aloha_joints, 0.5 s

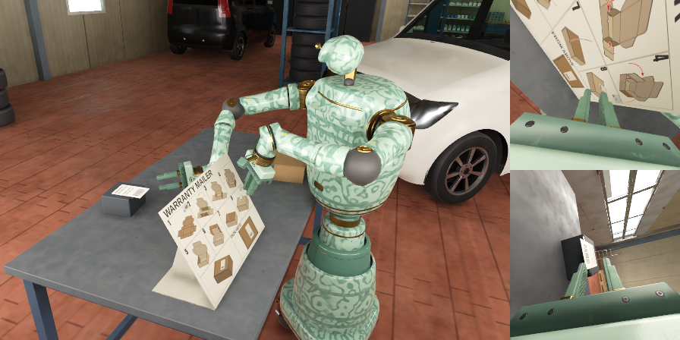R joints 89 27 -124 82 11 -83 67, 697 -226 909, 98 -18 -12, 11 -9 99, 30. L joints 100 37 -92 112 107 -80 104, 482 69 986, 18 -32 -93, 5 -94 33, 16. Torso joints 306. Base. Camera 959 1059 1571, -41 -81 -43, -90 43 4
[1.744, 0.643, -1.614, 1.951, 1.872, -1.391, 1.810, 0.15, 1.548, 0.473, -2.169, 1.426, 0.200, -1.441, 1.171, 0.27, 0.306, 0.000, 0.000, 0.000]

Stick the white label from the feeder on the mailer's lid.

[1.743, 0.643, -1.614, 1.950, 1.871, -1.390, 1.809, 0.15, 1.446, 0.325, -2.155, 0.994, 0.073, -1.132, 1.149, 0.27, 0.306, 0.000, 0.000, 0.000]
